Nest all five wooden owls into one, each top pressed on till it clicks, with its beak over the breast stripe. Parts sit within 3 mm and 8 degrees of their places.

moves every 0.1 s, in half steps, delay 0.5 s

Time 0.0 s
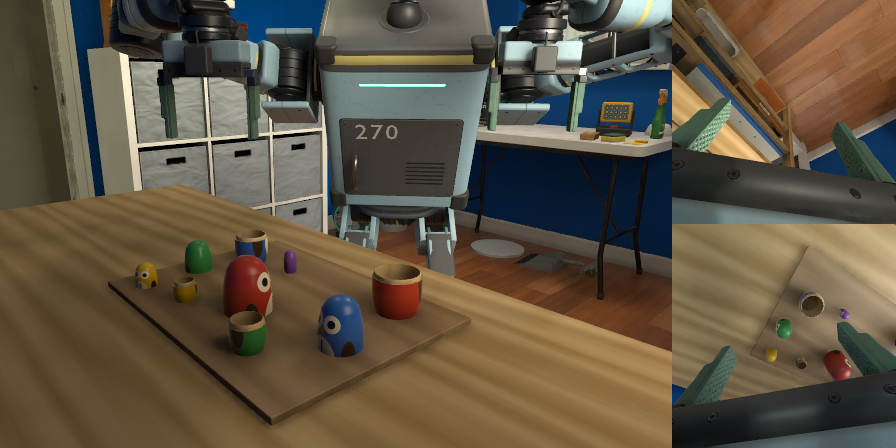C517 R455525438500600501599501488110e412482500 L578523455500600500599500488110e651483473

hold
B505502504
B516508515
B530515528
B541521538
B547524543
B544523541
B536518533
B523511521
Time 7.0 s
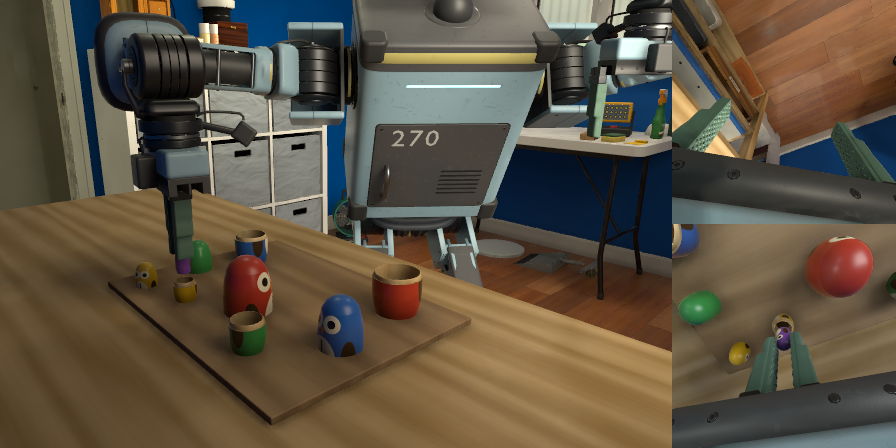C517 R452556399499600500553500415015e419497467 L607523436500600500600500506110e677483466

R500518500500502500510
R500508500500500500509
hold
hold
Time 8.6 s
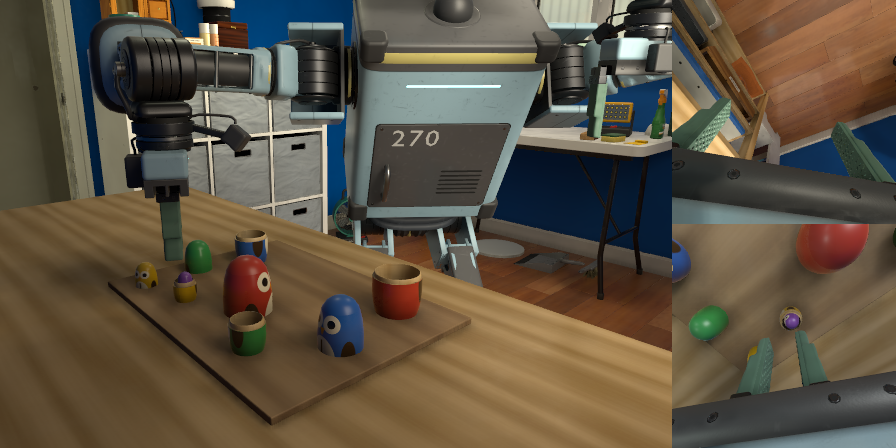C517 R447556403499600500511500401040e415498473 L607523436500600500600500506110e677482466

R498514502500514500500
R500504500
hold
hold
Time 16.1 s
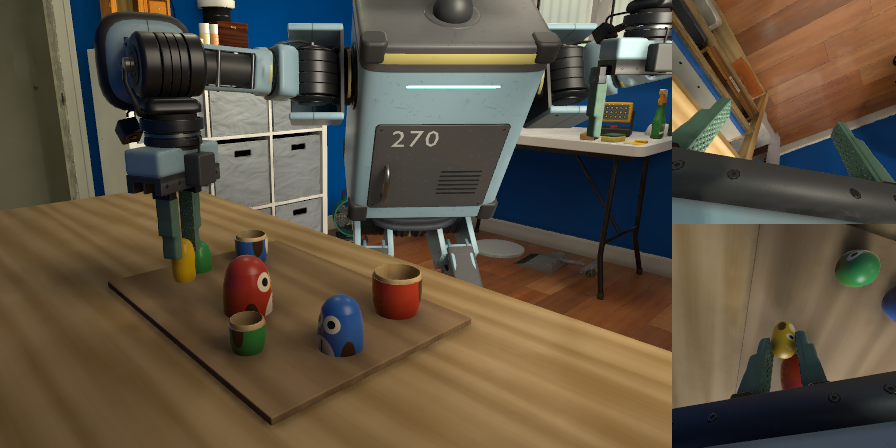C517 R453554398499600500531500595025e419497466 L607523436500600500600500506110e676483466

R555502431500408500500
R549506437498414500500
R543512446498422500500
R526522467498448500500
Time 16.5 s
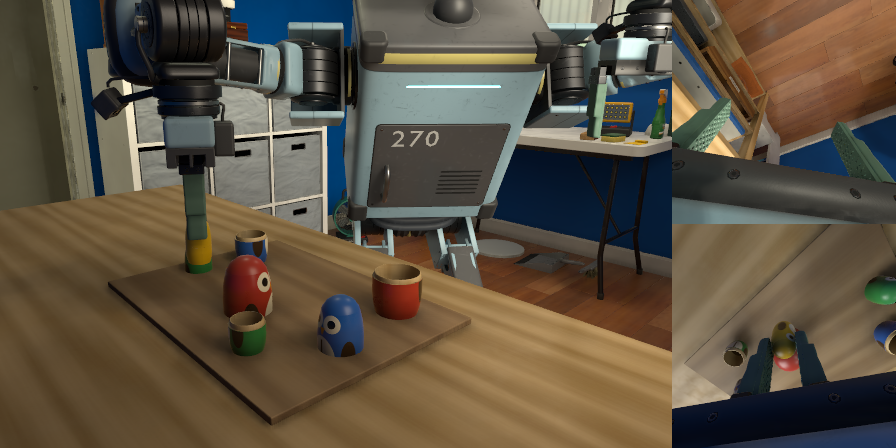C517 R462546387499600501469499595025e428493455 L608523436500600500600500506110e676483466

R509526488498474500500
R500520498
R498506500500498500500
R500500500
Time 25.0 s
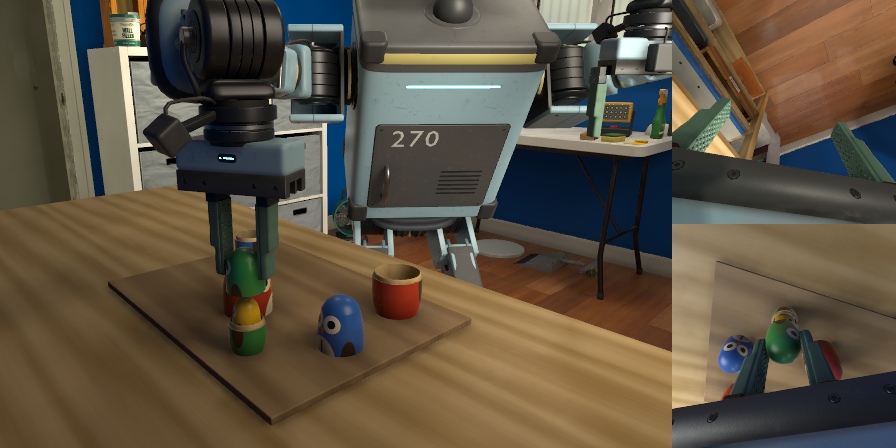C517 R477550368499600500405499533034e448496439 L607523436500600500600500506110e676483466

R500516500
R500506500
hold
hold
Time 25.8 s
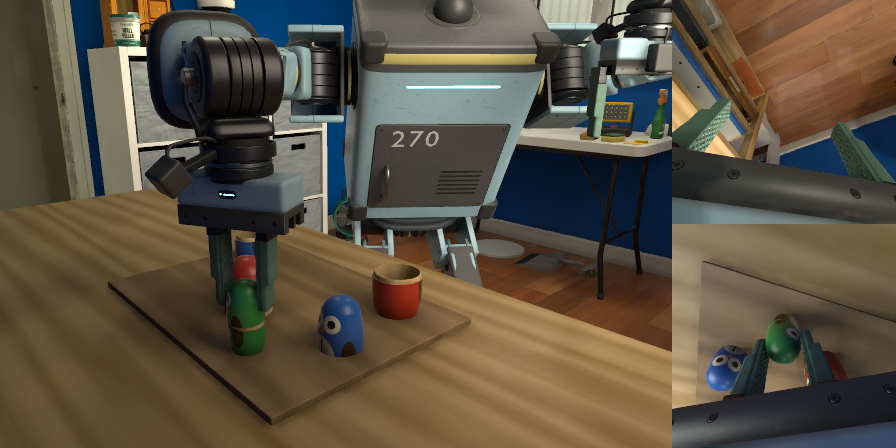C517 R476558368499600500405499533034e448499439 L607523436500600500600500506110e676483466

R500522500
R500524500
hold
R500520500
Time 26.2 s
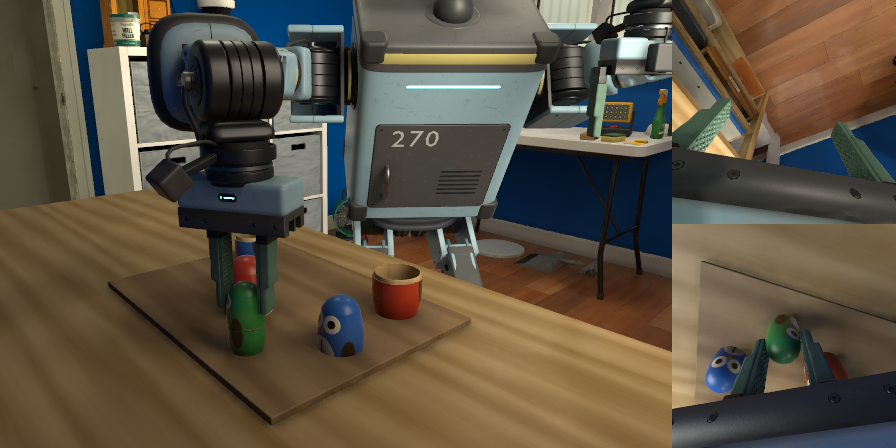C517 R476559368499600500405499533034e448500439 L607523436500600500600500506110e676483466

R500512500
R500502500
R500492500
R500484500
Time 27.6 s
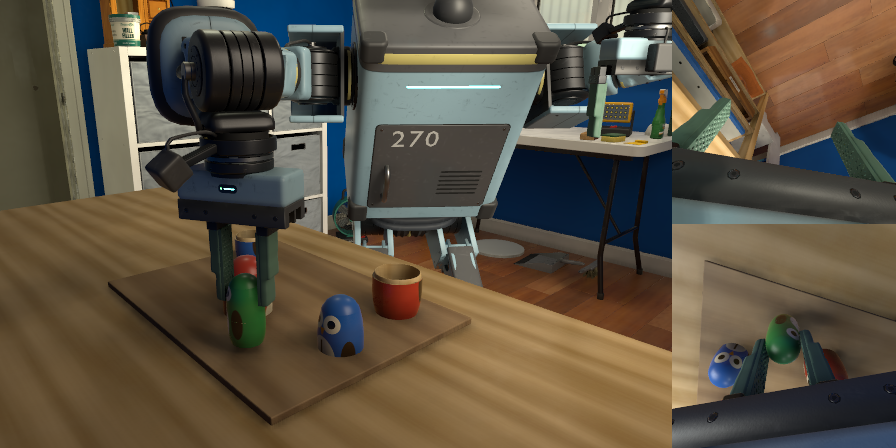C517 R476557369499600500406499533034e448499439 L607523436500600500600500506110e676483466

R490472572500592498500
R489486582502594500500
R488496588502594500500e445496551
R488500590500594500500e446496555
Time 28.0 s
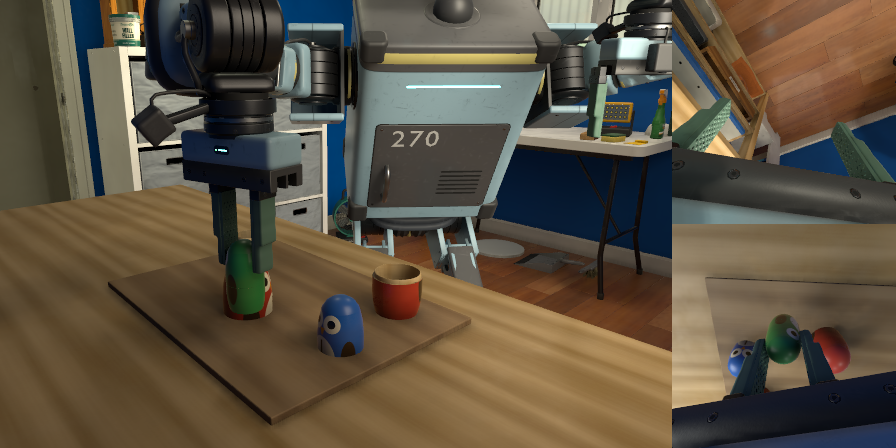C517 R476545372499600500426499568034e443492443 L608523436500600500600500506110e676483466

R488502590500594498500e447500560
R488502590500594498500
R488502590502592498500
R490500590502592498500
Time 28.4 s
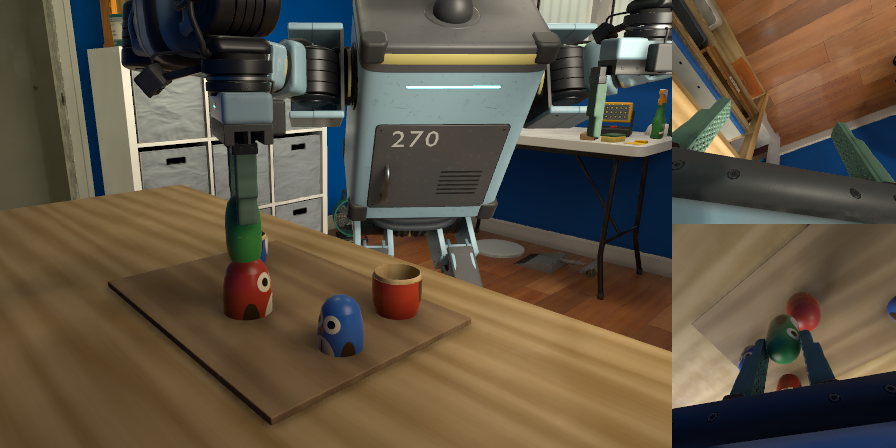C517 R474540388499600500485500599034e431490453 L607523436500600500600500506110e676483466

R490500590500594498500
R488502590500594500500e464508566
R488512579502590500500
R492522564502580500500
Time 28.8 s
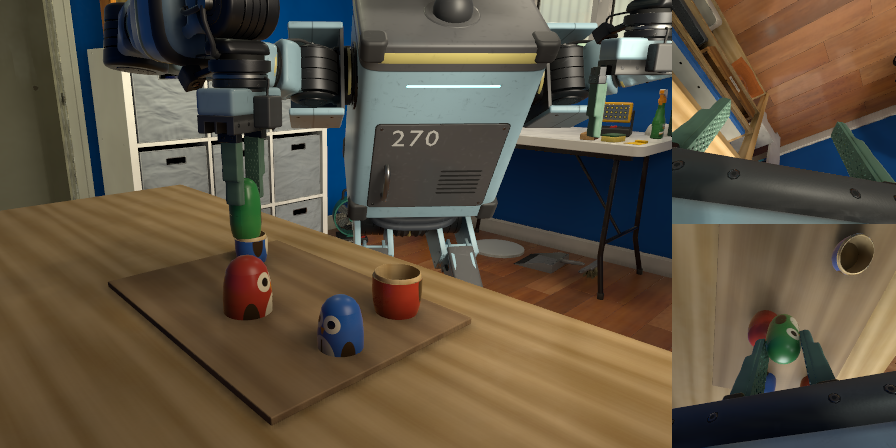C517 R472540405499600500545501589034e422490463 L607523436500600500600500506110e677483466

R495530538500552498500
R497530514500526498500
R500520502502510500500
hold
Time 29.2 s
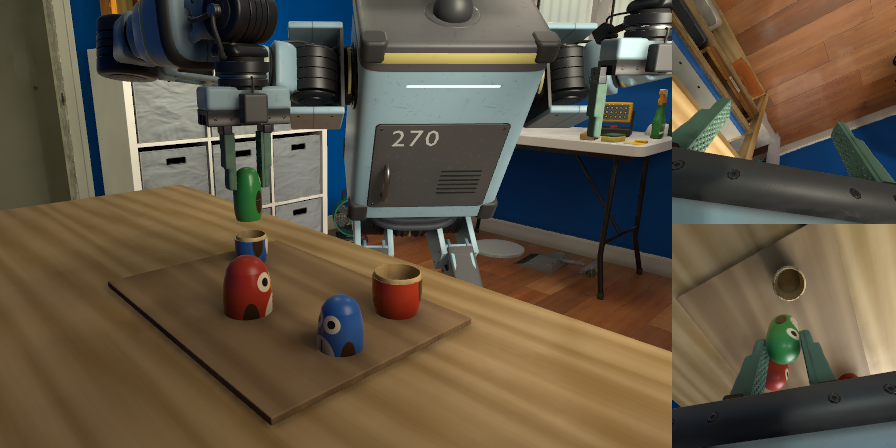C517 R469540426499600500594501533034e413493479 L607523436500600500600500506110e677483466

hold
hold
R500510500498502500500
R500526502
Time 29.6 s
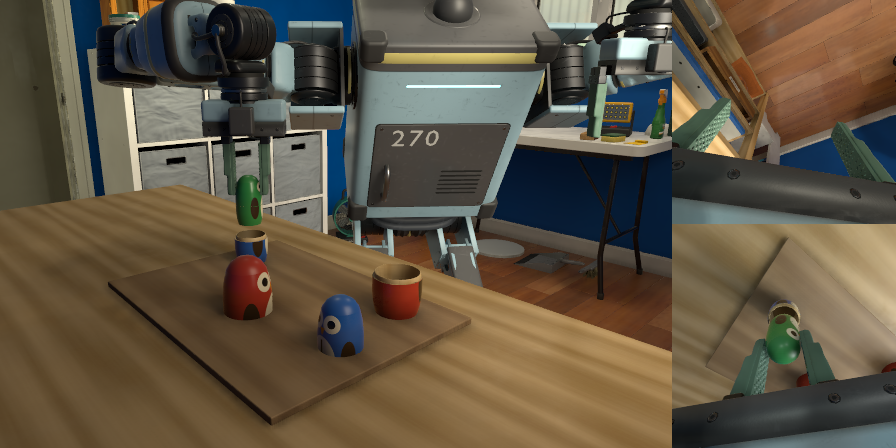C517 R468545433499600500600501501034e411496484 L607523436500600500600500506110e677483466

R500542502500502500500
R500550500
R500544500
R500528500500500500513
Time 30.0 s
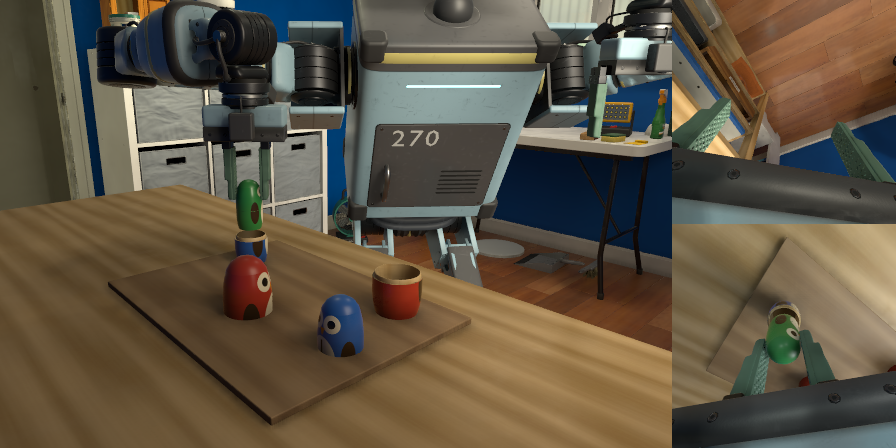C517 R468546433499600501600501500034e411496483 L607523436500600500600500506110e677483466

R500512500
hold
hold
hold
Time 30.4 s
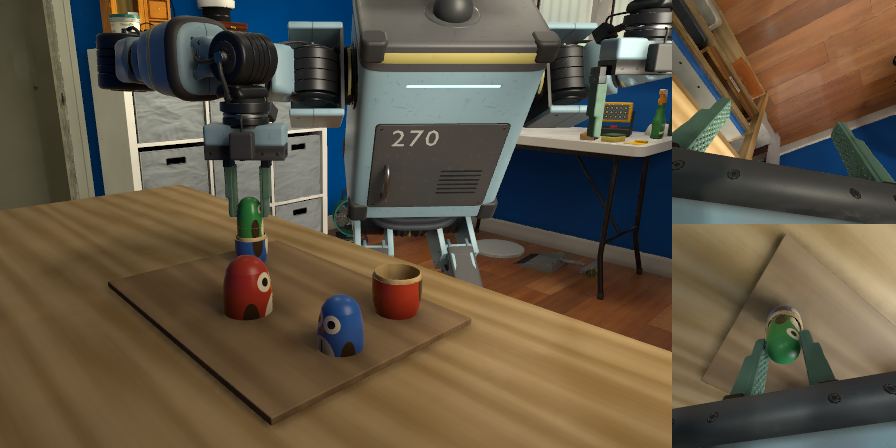C517 R468555433499600501600501498034e411499483 L607523436500600500600500506110e676483466

hold
R500488500
R500474498500496500500
R507458487500480500500
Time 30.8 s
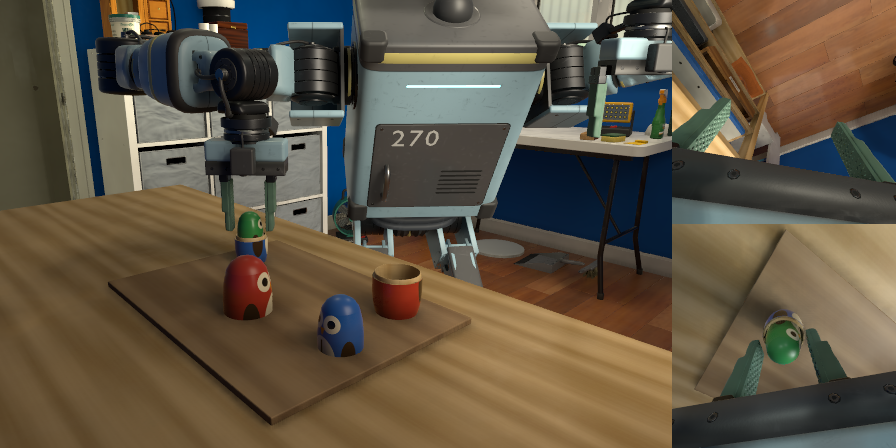C517 R468558433499600501600501498047e411499483 L607523436500600500600500506110e676483466

R515454471500458500517e515474471
R529470447500436500500
R537490428502422500500
R541500419502414500500
R544500416500410500500
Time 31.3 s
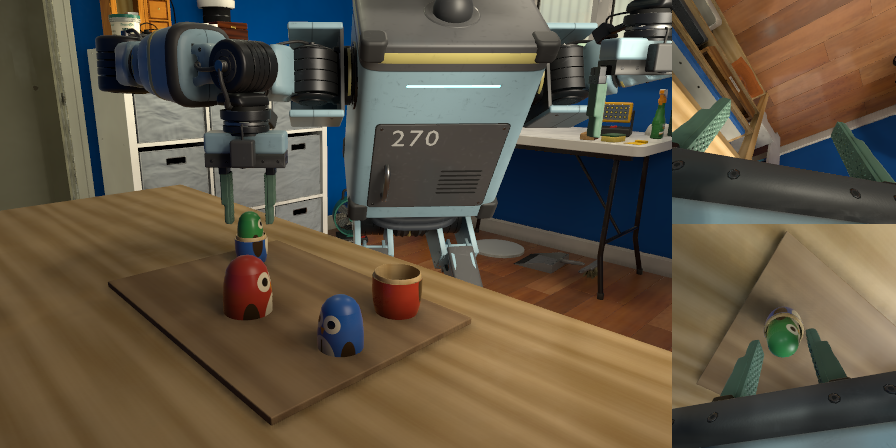C517 R468553432499600500600501504047e411498482 L607523436500600500600500506110e676483466

R544500418498412500500e551486432
R541500419500412500500e554488434
R541500419500414500500e558492437
R542500417498412500500
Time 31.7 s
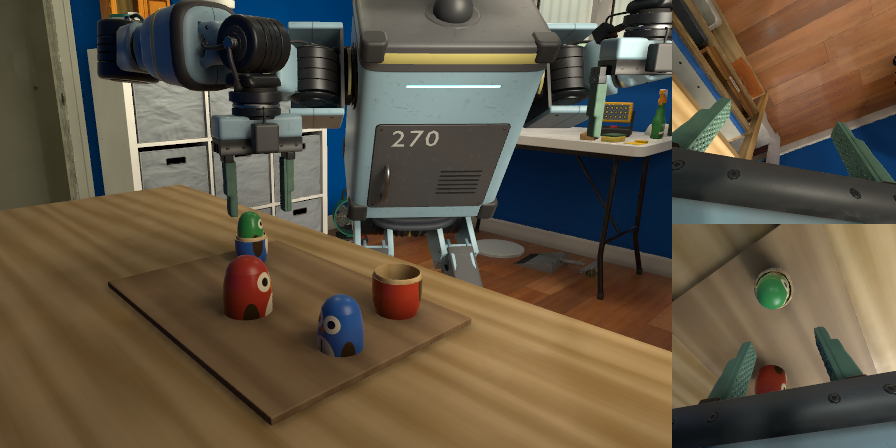C517 R474549421499600501587501549064e416494473 L607523436500600500600500506110e676483466

R542500417498412500500
R541500419500412500500
R542500417500412500500e574502447
R541502419498412500500e576502454
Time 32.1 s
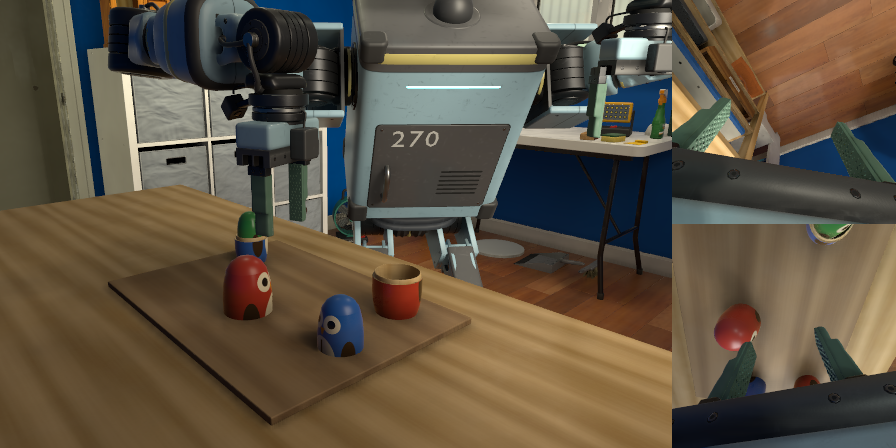C517 R485549401499600501532499595064e430491453 L607523436500600500600500506110e676483466

R535504426498418500500e573508461
R530510439498426502500e567512466
R517520463498448502500
R506524483498470500500
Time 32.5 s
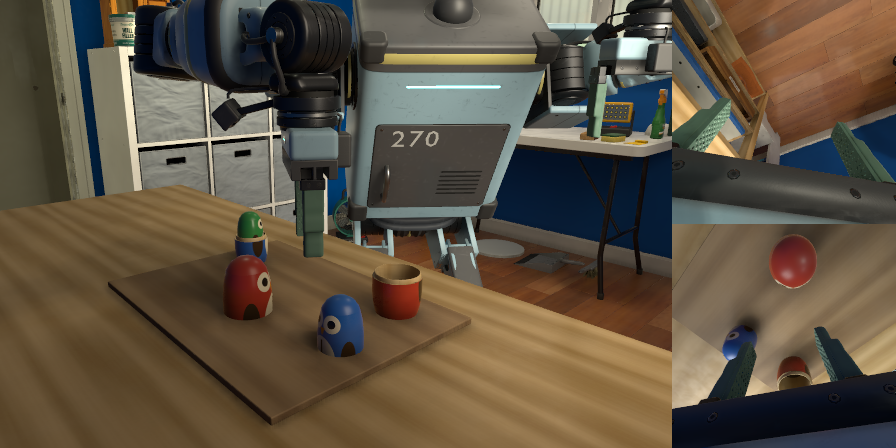C517 R494549383499600502467498594064e446492441 L607523436500600500600500506110e676483466

R499518496
hold
hold
R500510500
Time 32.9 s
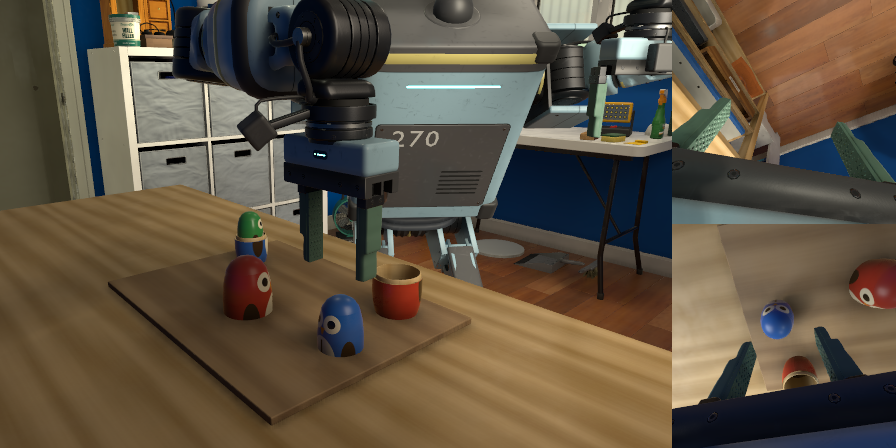C517 R500551370499600501424498565064e459495434 L608523436500600500600500506110e676483466

R500524500
R500542500
R500552500
R500546500
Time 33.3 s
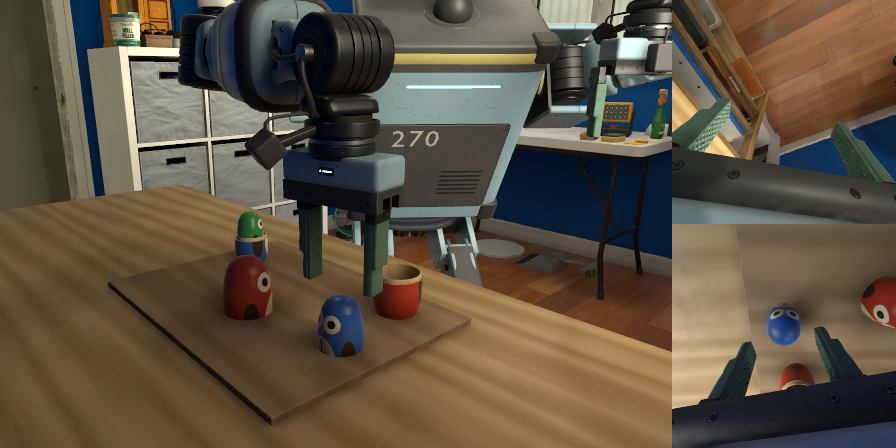C517 R500553370499600501421499561064e459496434 L607523436500600500600500506110e676483466

R500530500
R500512500
R500504500
hold
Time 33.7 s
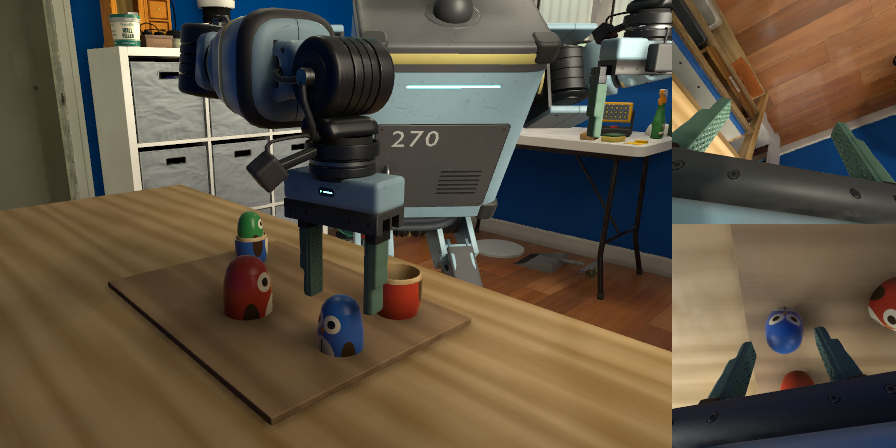C517 R500560370499600501421499561064e459498434 L607523436500600500600500506110e676483466

R500500500500502500460
R500500500500502500460
R500500500500500500460
R500500500500500500460
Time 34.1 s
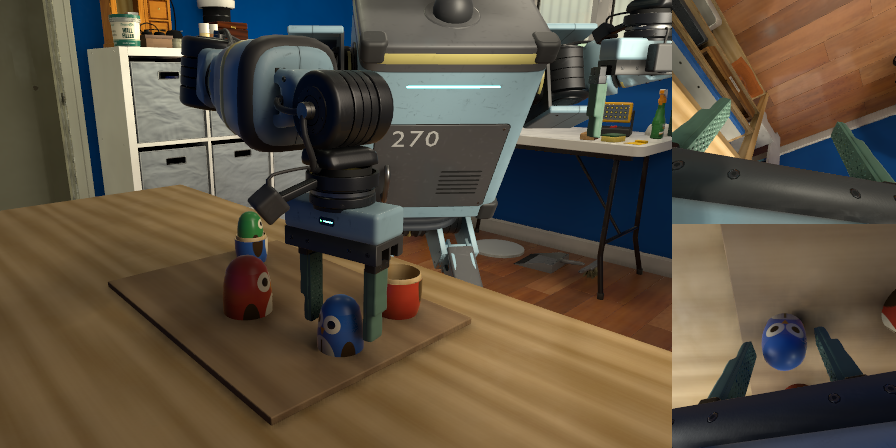C517 R500565370499600500421499561064e459502434 L607523436500600500600500506110e676483466

R500500500500500500490
R500500500500500500490
R500500500500500500490
hold
hold
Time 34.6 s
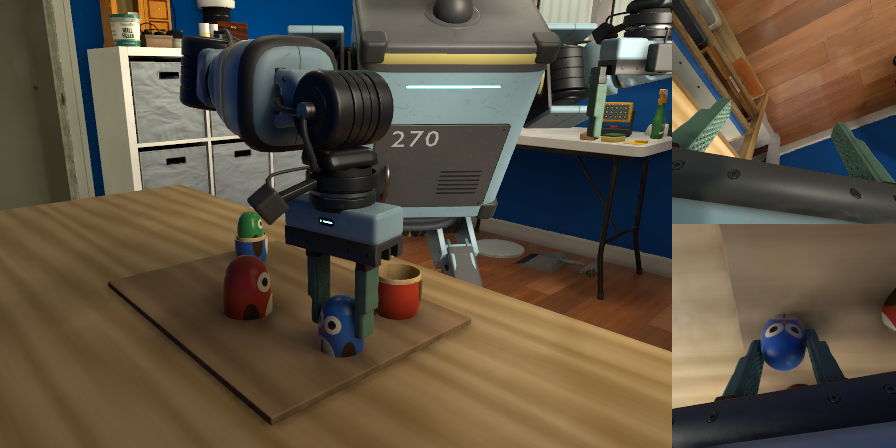C517 R500565370499600500421499562044e459502434 L607523436500600500600500506110e676483466

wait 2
R500488500500506500500e502484498
R500470500500516500500e500480500
R500444502500536500500e497468503
R497424503500556500500
R493416513500572500500
R488426524500582500500
R482440535500588500500
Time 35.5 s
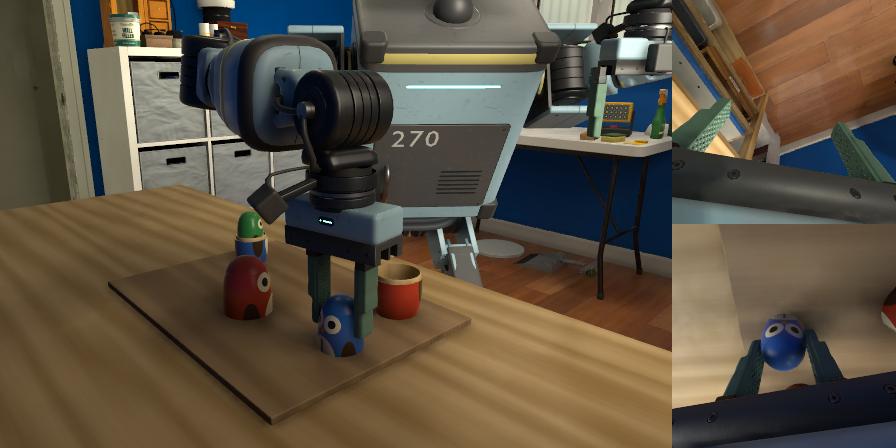C517 R500564369499600500424499565043e459500434 L607523436500600500600500506110e676483466

R478458544502586500500e459470526
R473474553502586498500e450474532
R470484559500588498500
R467494564500588500500
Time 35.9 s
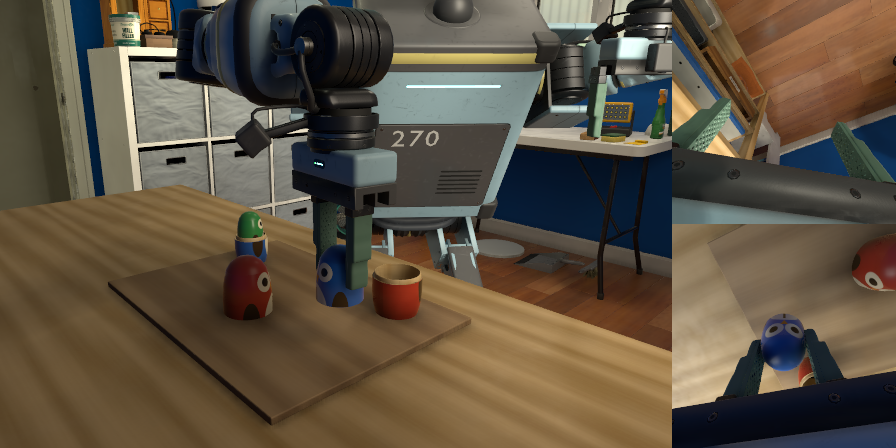C517 R499548371499600500459500591043e456492436 L608523436500600500600500506110e677483466

R466498566502586500500
R466500568502588500500e447494543
R466500568500588500500e445490551
R466500568500588498500
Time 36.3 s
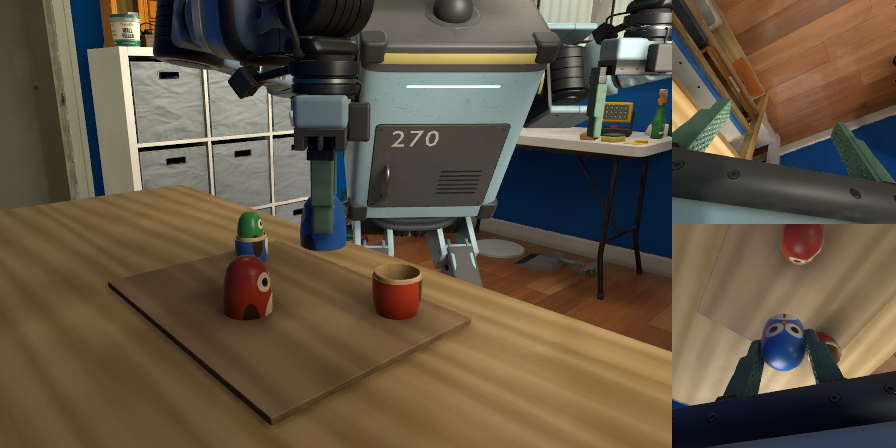C517 R495540380499600500514500599043e449487440 L608523436500600500600500506110e677483466

R466500568500588498500
R466500566500586500500
R466500566500588500500e457506554
R464500568500588500500e458504558
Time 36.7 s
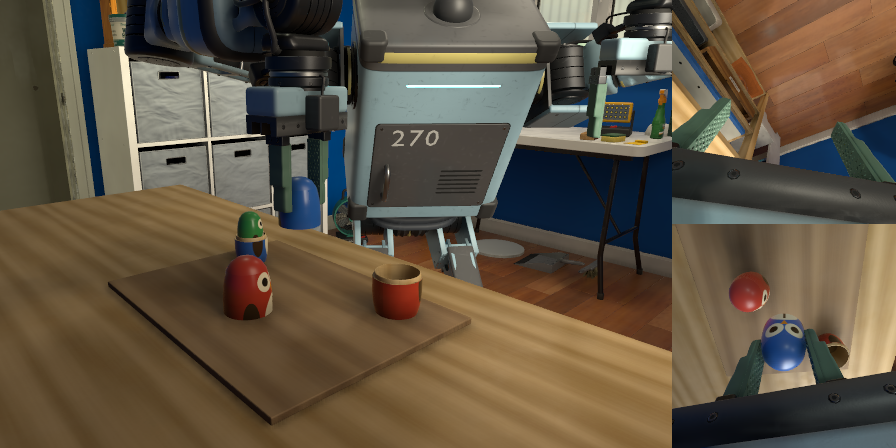C517 R487539396499600500577501564043e433486452 L607523436500600500600500506110e677483466

R464500568502586498500e459508560
R466500568502588498500
R466502566500588500500
R470508559500582500500
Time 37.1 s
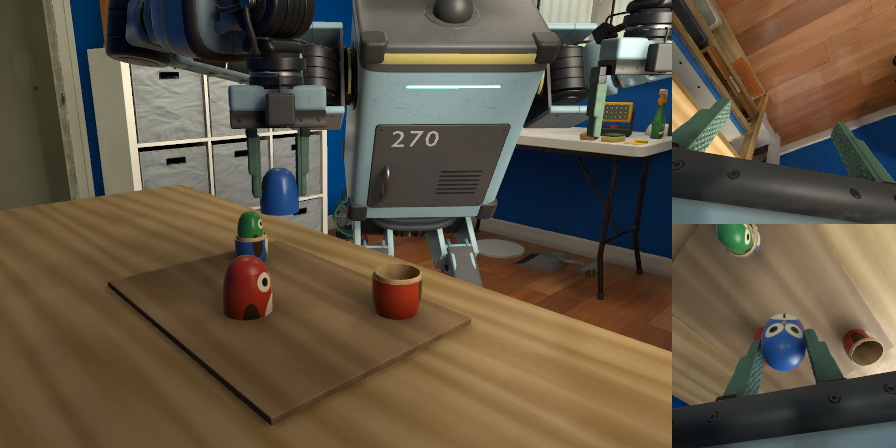C517 R481539409499600500599501513043e425487461 L607523436500600500600500506110e677483466

R477514548500572500500
R485522527502548500500
R494524509502522500500
R500518500
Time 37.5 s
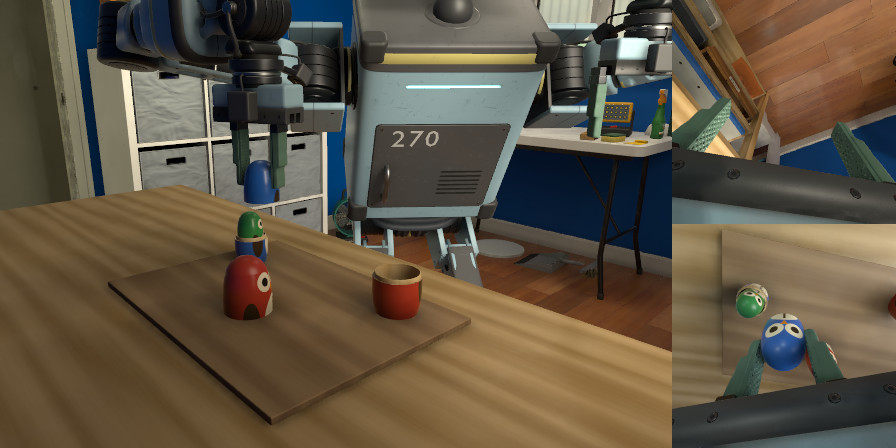C517 R473539424499600500587501450043e416489474 L607523436500600500600500506110e677483466

hold
R500500500
R500498500498500500500
hold
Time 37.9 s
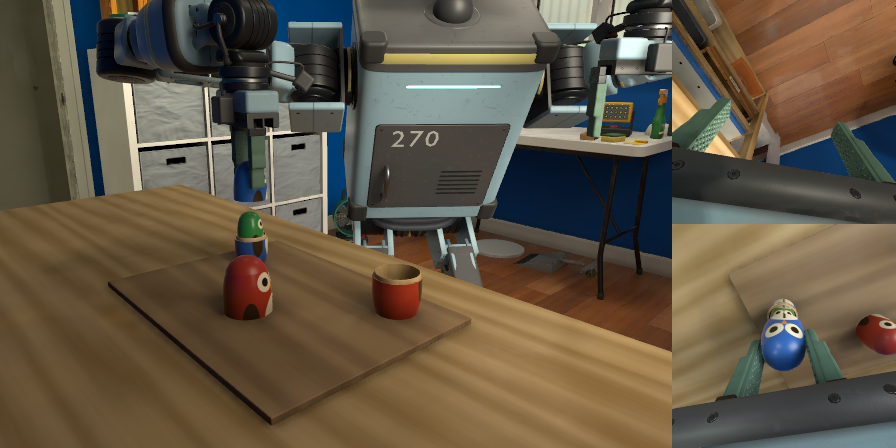C517 R468543434499600501550501413043e411494484 L607523436500600500600500506110e677483466

R500502500
R498514498
R498528498
R498542500500498500500
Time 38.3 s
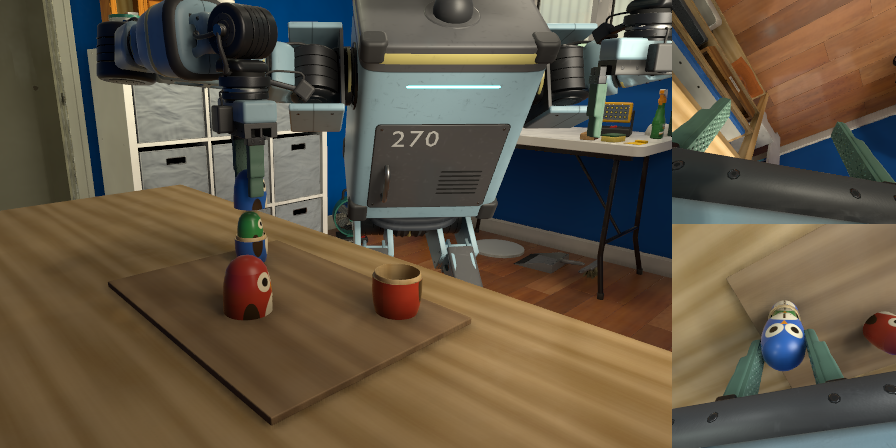C517 R468544434499600501549501413043e411494483 L607523436500600500600500506110e676483466

R500550500
R500540500
R500524500e502498500
R500510500
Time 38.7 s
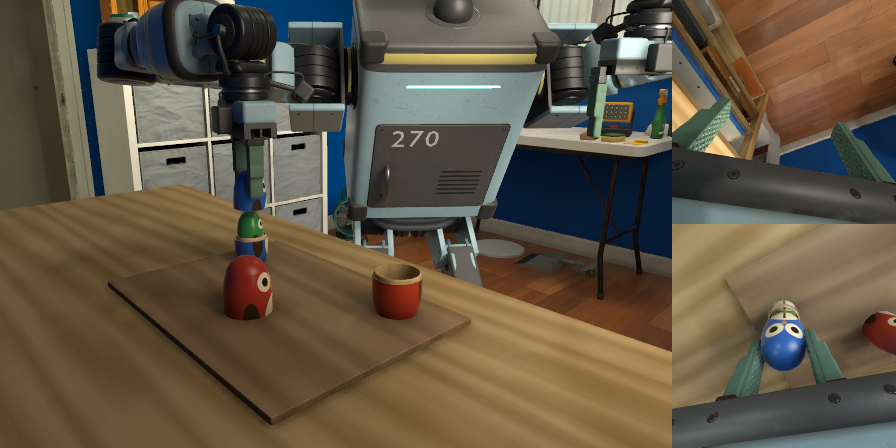C517 R468546434499600500549501413043e411495484 L607523436500600500600500506110e676483466

hold
hold
R500506500
R500512500
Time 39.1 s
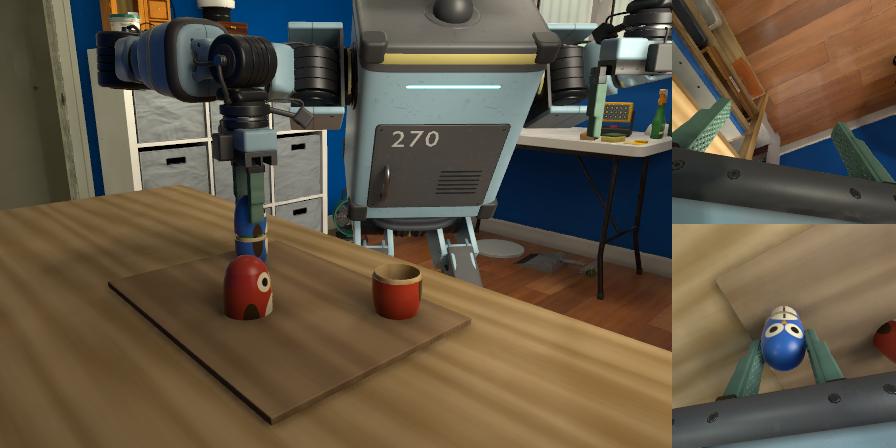C517 R468555434499600500549501413043e411497484 L607523436500600500600500506110e676483466

R500516500
R498522500
R498524500
R500524500
hold
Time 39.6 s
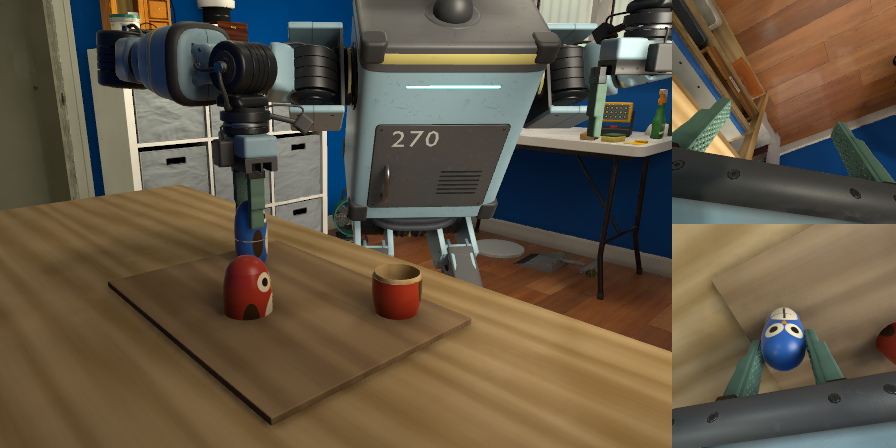C517 R468556434499600500549500413043e411497484 L608523436500600500600500506110e676483466

hold
R500508500
R498496500
R500486500
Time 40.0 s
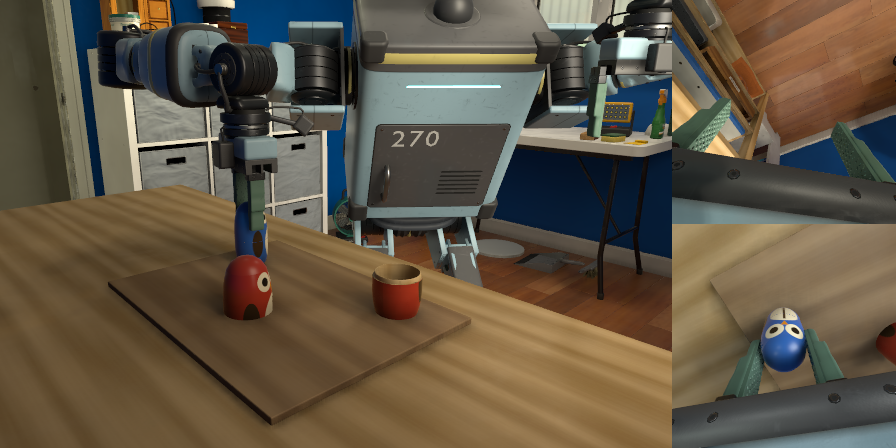C517 R468557433499600500549500413044e411497484 L608523436500600500600500506110e676483466

R500480500
R500486502
hold
R500498500
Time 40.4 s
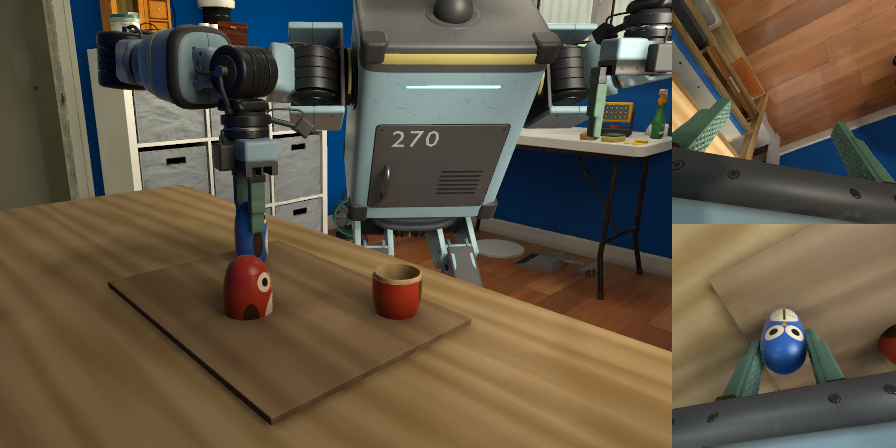C517 R468557433499600500549501413044e411497484 L608523436500600500600500506110e677483466

hold
hold
R500488500
R502472498500496500500
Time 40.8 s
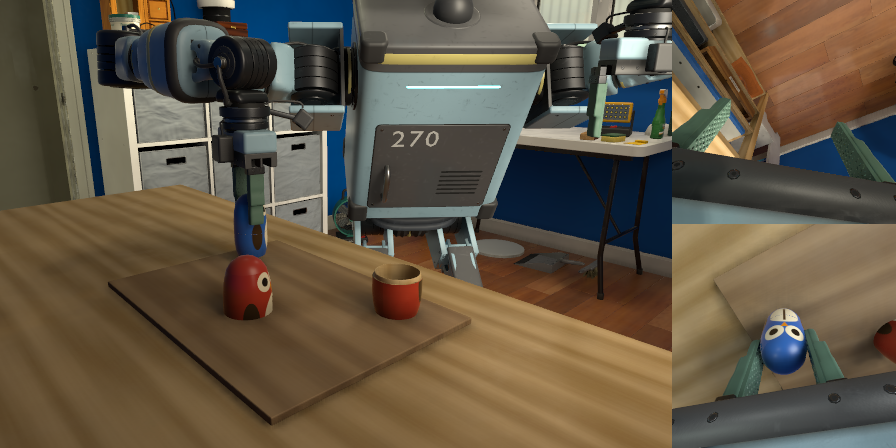C517 R468554434499600500549501413044e410497484 L607523436500600500600500506110e676483466

R510450492500490500500
R521434482502484500500
R541434464502478500500
R560448446500474500500e544452426
R572472437500474500500e554456418
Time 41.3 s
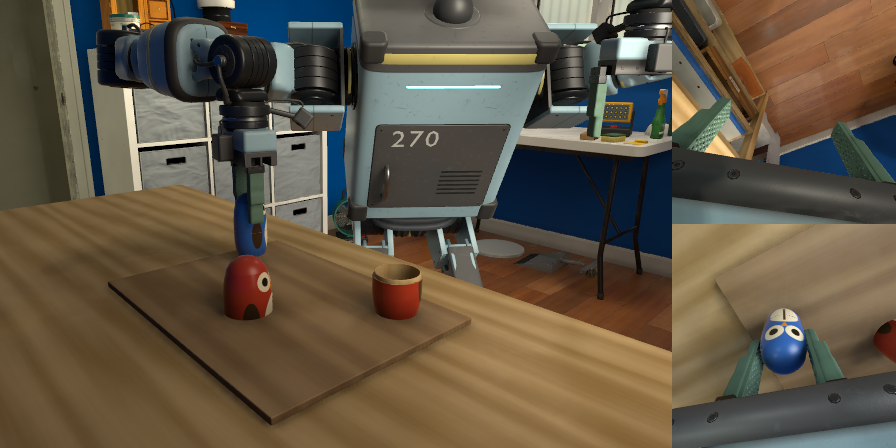C517 R468552434499600500550500413044e411496484 L607523436500600500600500506110e676483466

R577490434500476500500e562466416
R579498432500476500500e568472419
R577500432498476500500
R577500432498476500500
